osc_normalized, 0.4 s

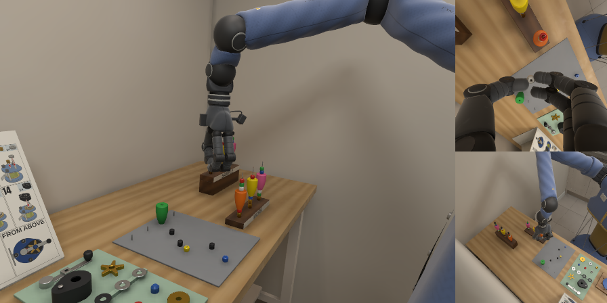R 711 42 162, 0 0 -100, -99 15 0, 5, tips 0 -15 158, 15 13 160, -15 10 160. Base. Camera 43 453 393, 81 -55 -22, -54 -84 7

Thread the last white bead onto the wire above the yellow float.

[0.017, -0.381, 0.119, 0.002, 0.000, 0.421, 0.96, 0.000, 0.000, 0.000, 0.000, 0.000, 0.000, 0.000, 0.000, 0.000, 0.000, 0.000, 0.000]
